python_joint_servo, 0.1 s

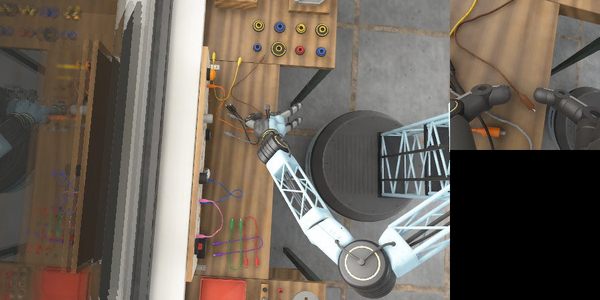R joints -43 96 -50 101 67 24 140, 630 -151 30, -1 -58 -81, -99 -10 8, 30, tips 0 -31 157, 30 124 157, 0 22 160, -30 124 158. Torso joints 804. Base. Camera 793 118 1467, 0 -9 -100, -100 -3 1
arm.servo_j([-0.754, 1.667, -0.866, 1.756, 1.174, 0.416, 2.436])
arm.gripper.move(0.030)
arm.move_thumb(0.000, -0.031, 0.157)
arm.move_index(0.030, 0.124, 0.157)
arm.move_middle(0.000, 0.022, 0.160)
arm.move_ring(-0.030, 0.124, 0.158)
torso.move(0.804)
base.move(0.000, 0.000, 0.000)

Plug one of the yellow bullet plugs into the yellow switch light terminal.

arm.servo_j([-0.740, 1.653, -0.921, 1.763, 1.164, 0.438, 2.412])
arm.gripper.move(0.025)
arm.move_thumb(0.000, -0.025, 0.157)
